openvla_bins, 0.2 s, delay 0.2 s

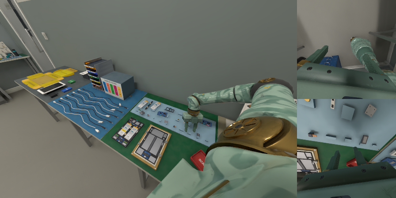R 277 206 660, -1 95 32, 100 2 -3, 43. L -481 362 135, 0 78 62, 79 -39 48, 110. Base. Camera 1529, 0 -78 -62

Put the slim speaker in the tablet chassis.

146 132 133 120 149 149 99 128 128 128 128 128 128 255 128 128 128
